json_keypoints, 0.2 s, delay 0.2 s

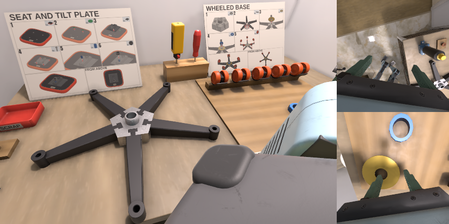R 32 -736 59, 1 1 -100, 89 -45 0, 58. L 502 265 275, 0 -1 -100, 44 -90 1, 110. Base. Head -52 40. Camera 206 -67 361, 47 -60 -65, -79 -62 0
{"right": {"points": [30.7, -737.6, 179.5, -3.4, -718.6, 59.4, 66.7, -753.7, 59.5]}, "left": {"points": [501.7, 265.3, 395.0, 530.5, 206.2, 275.4, 473.8, 323.2, 274.6]}, "base": [0.0, 0.0, 0.000], "head": [-0.908, 0.705]}

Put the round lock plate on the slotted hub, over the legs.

{"right": {"points": [31.5, -736.9, 177.7, -2.6, -717.7, 57.7, 67.4, -753.2, 57.8]}, "left": {"points": [502.0, 265.0, 394.8, 530.7, 205.9, 275.1, 474.0, 322.9, 274.4]}}
